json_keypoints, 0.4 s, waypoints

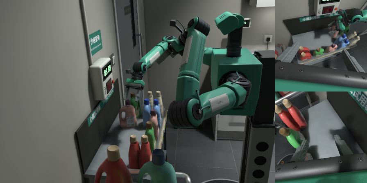R 628 15 1097, 21 63 -75, 94 -34 -2, 68. L 390 231 1407, 66 -34 -67, -47 -89 -1, 110. Base. Camera 308 1362 1716, 18 -91 -38, -98 -17 -7
{"right": {"points": [602.3, -61.2, 1186.9, 586.5, 29.4, 1098.1, 669.6, -0.4, 1096.8]}, "left": {"points": [311.3, 271.7, 1487.5, 359.9, 173.2, 1406.6, 420.4, 288.2, 1407.3]}, "base": [0.0, 0.0, 0.000]}

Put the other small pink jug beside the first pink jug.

{"right": {"points": [676.3, -221.4, 1159.9, 631.8, -140.9, 1071.1, 720.1, -140.6, 1071.0]}, "left": {"points": [311.2, 270.7, 1487.9, 359.9, 172.4, 1406.7, 420.3, 287.4, 1407.6]}, "base": [0.1, -0.2, 0.000]}
